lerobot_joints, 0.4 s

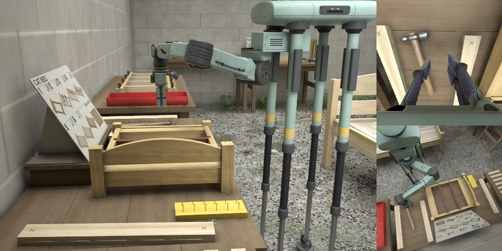R joints -44 106 86 115 -106 -87 -72, 647 -117 139, 0 0 -100, 0 100 0, 40. Torso joints 594. Base. Camera 647 1586 489, -7 -96 -26, -100 8 -1
{"j1.pos": -43.5, "j2.pos": 105.9, "j3.pos": 85.8, "j4.pos": 114.9, "j5.pos": -106.1, "j6.pos": -87.2, "j7.pos": -71.7, "grip.pos": 33, "t1.pos": 594.3, "forward.pos": 0.0, "left.pos": 0.0, "turn_left.pos": 0.0}

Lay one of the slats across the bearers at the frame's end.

{"j1.pos": -32.8, "j2.pos": 105.2, "j3.pos": 88.1, "j4.pos": 104.4, "j5.pos": -105.1, "j6.pos": -88.3, "j7.pos": -71.8, "grip.pos": 55, "t1.pos": 594.2, "forward.pos": 0.0, "left.pos": 0.1, "turn_left.pos": 0.0}
